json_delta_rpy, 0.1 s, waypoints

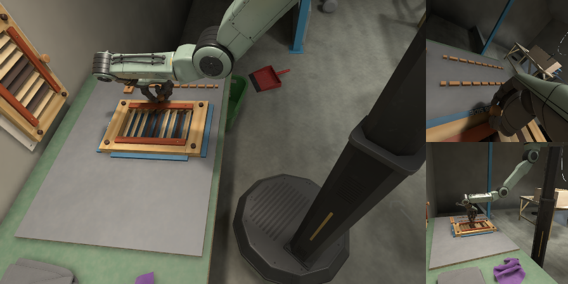R 579 196 75, 1 -4 -100, -8 -100 4, 21, tips 18 35 148, 31 75 149, 8 75 150, -13 51 67. Base. Camera -122 488 746, 48 -34 -81, -68 -72 -10

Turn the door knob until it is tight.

{"arm": {"position": {"x": -0.3, "y": 1.1, "z": 0.3}, "rotation": {"roll": 0.3, "pitch": 0.7, "yaw": 0.0}, "grip": 0.06, "thumb": {"thumb_x": 3.2, "thumb_y": 12.8, "thumb_z": -3.4}, "index": {"index_x": -1.0, "index_y": -5.4, "index_z": -1.7}, "middle": {"middle_x": -0.3, "middle_y": -8.6, "middle_z": -3.2}, "ring": {"ring_x": 0.0, "ring_y": 0.0, "ring_z": -0.1}}, "base": {"forward": 0.1, "left": 0.0, "turn_left": 0.0}}
